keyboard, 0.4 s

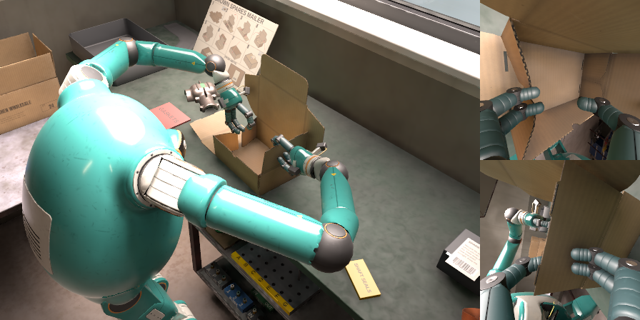R 112 828 1025, -53 30 79, 42 90 -6, 32, tips 0 -26 131, 12 22 129, -12 23 130. L 21 884 1194, 44 77 -46, 46 -63 -62, 47, tips 0 32 129, 12 -35 132, -12 -29 131. Base. Camera 982, 0 64 76, 100 0 0

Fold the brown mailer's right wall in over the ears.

R> d33 f38 w14 k2 e1 l2 x4 thumb 0 2 -2 L> z8 index 0 4 -1
